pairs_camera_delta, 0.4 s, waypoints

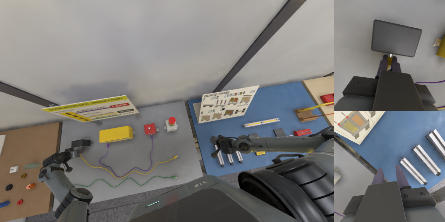R 343 210 800, 9 11 99, 91 39 -13, 36. L -660 309 849, -4 10 99, 98 -17 5, 14. Base. Camera 1761, 0 -31 -95

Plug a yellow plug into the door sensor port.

R: position x=+0 y=-1 z=+0 | L: position x=-5 y=-21 z=+4 rotation rx=+0.3 ry=-0.2 rz=+0.0 grip=-14 | base forward=+0 left=+0 turn_left=+0.1
